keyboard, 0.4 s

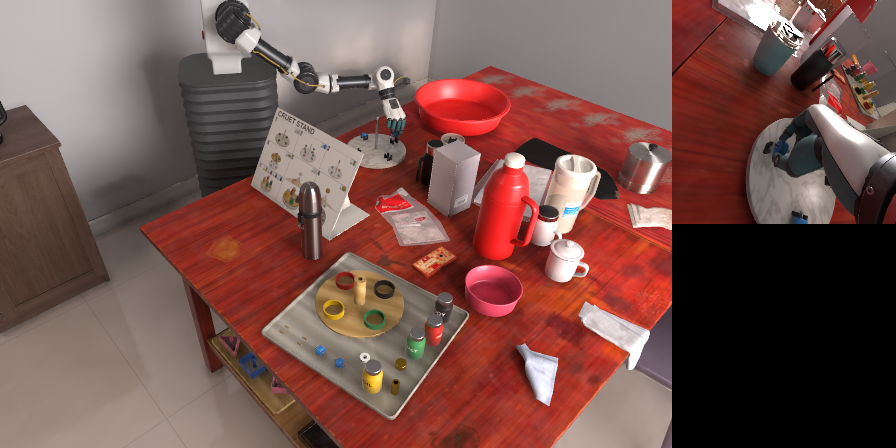R 238 1059 1846, -3 100 -1, 45 0 -90, 10, tips 15 29 124, 16 63 125, 7 44 64, -10 42 58, -22 41 52. Base. Camera 1124, 0 64 77, 100 0 0

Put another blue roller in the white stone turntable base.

> f11 s2 x10
